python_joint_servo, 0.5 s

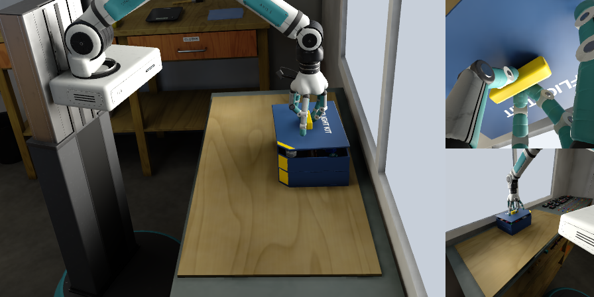R joints -14 49 78 0 53 -9, 680 155 961, -1 0 -100, 93 38 -1, 13, tips 0 -16 146, 89 -29 145, 7 11 145, -7 11 146, -89 -29 145. Torso joints 761. Base. Camera 1029 -1208 1708, -37 78 -52, 92 38 -8
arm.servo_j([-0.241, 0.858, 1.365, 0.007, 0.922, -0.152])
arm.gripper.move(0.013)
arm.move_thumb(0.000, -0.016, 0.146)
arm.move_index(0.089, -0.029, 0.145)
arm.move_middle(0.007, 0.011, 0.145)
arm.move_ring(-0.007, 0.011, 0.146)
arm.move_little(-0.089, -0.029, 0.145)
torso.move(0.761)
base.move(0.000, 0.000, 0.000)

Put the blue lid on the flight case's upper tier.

arm.servo_j([-0.231, 0.873, 1.345, 0.005, 0.919, -0.100])
arm.gripper.move(0.000)
arm.move_thumb(0.000, 0.011, 0.126)
arm.move_index(0.090, -0.029, 0.145)
arm.move_middle(-0.001, -0.012, 0.130)
arm.move_ring(0.001, -0.013, 0.130)
